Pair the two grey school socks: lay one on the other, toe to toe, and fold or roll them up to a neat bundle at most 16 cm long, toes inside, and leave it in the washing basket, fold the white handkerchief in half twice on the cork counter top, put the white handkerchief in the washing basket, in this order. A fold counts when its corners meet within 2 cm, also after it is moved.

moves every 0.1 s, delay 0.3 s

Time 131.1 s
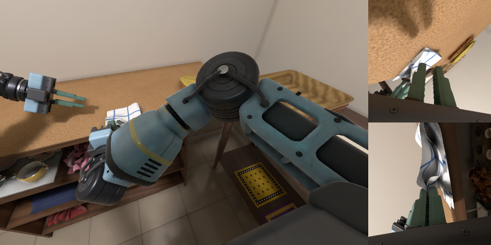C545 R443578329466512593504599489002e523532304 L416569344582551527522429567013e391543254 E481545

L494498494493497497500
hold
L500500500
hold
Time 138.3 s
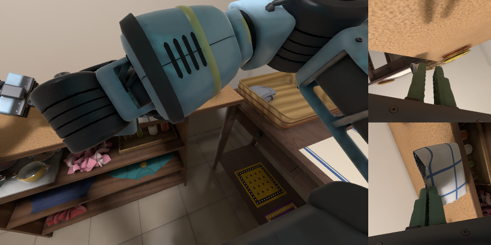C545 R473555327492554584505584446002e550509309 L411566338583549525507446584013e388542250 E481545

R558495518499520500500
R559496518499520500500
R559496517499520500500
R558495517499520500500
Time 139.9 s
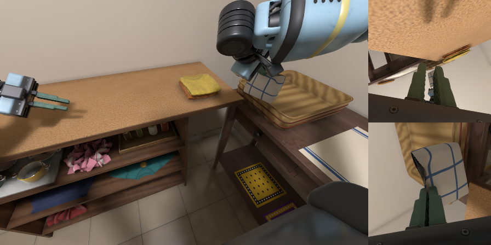C545 R572546357572558539449582473002e603506302 L411566338583549525507446584013e388542251 E481545

R553510517500509503500e522517494
R552512517499508503500e521523496
R552512517499508504500e517521497
R553513517500508504500
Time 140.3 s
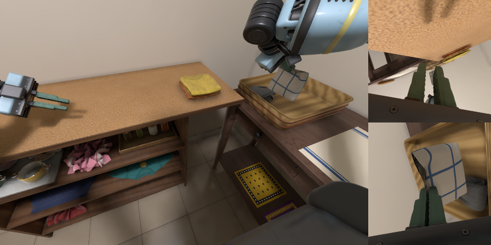C545 R596548365576561522441579483002e612511299 L411566338583549525507446584013e388542250 E481545

R552513517500508504500
R551515517499510504500
R547518516500510504500
R536530513500504501500
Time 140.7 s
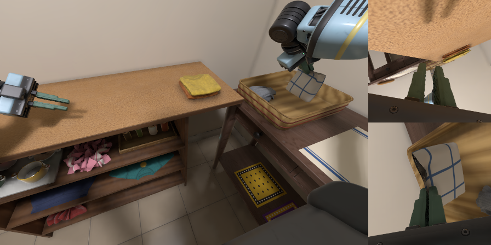C545 R620554372574566512435575490002e618519299 L411566338583549525507446584013e388542250 E481545

R522540509501498497500e503514501
R503543504501495496500
R486539500500496498500
R479532498500497499500
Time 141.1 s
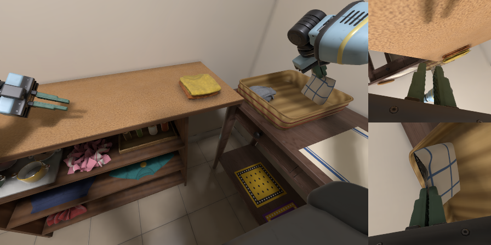C545 R638564378573568503432573496002e617525301 L411566338583549525507446584013e388542250 E481545

R477527498500497500500
R478522498
R480519498
R484514498
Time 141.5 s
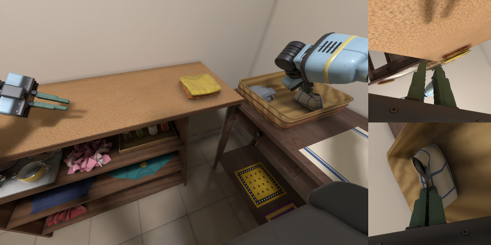C545 R633580378575566508435575493002e617529302 L411566338583549525507446584013e388542250 E481545

R488511498
R493506499
hold
hold
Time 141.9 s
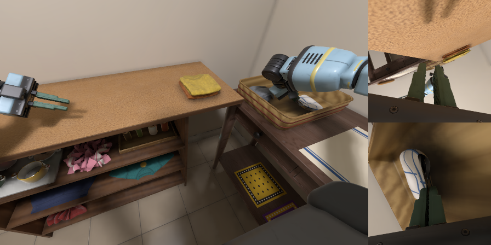C545 R625588378575566509435575492002e614532304 L411566338583549525507446584013e388542250 E481545

hold
hold
hold
hold
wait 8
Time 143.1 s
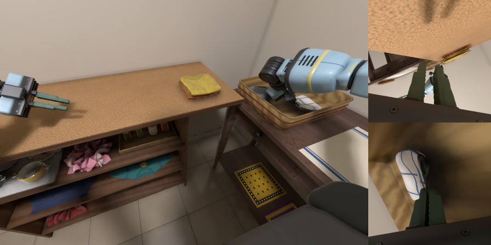C545 R624589377575566509434575492002e614532305 L411566338583549525507446584013e388542250 E481545

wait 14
R500500500500500500518
hold
hold
hold
R499500500
R494498500
R487496499
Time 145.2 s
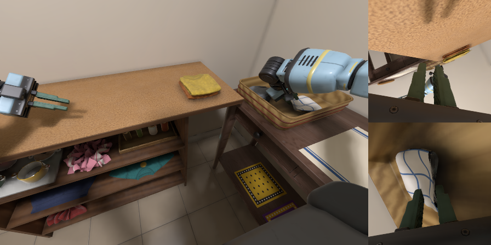C545 R624589377575566509434575492020e614532305 L411566338583549525507446584013e388542250 E481545

R480491498
R476485497e491490504
R477473498e491483502
R481460498e493482501
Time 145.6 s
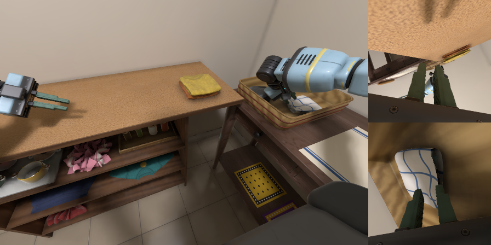C545 R619587377575566509434575492020e612531305 L411566338583549525507446584013e388542250 E481545

R486452498e496482498
R490449499e495479497
R493448500
R494450500
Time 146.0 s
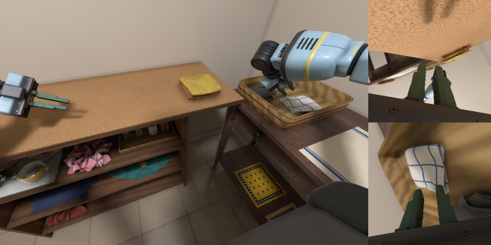C545 R610571376574566509434575492020e609523306 L411566338583549525507446584013e388542250 E481545

R497467499
R499487500
R501499500
hold
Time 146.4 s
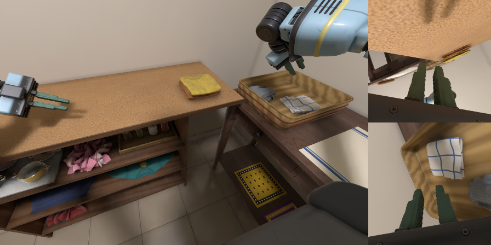C545 R608551376574566509434575492020e607515304 L411566338583549525507446584013e388542251 E481545

R500501500
hold
hold
hold
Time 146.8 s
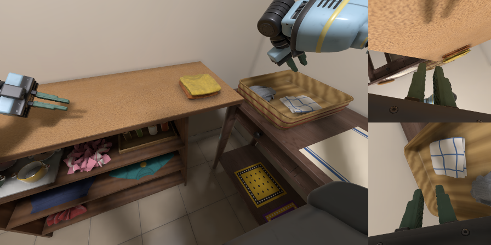C545 R608551375575566509434575492020e607515304 L411566338583549525507446584013e388542250 E481545

hold
hold
hold
hold
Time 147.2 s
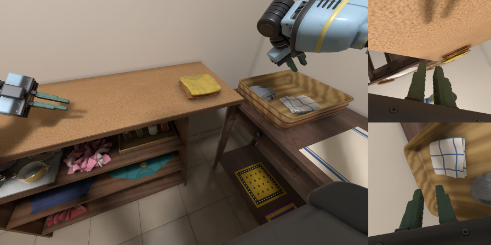C545 R608551376575566509435575492020e607515304 L411566338583549525507446584013e388542250 E481545

hold
hold
hold
hold
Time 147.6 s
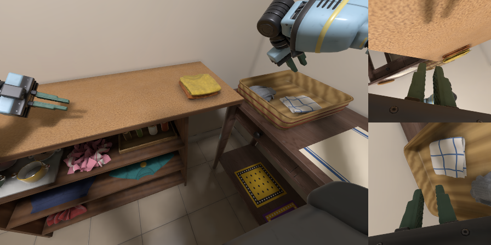C545 R608551376575566509435575492020e607515304 L411566338583549525507446584013e388542250 E481545

done
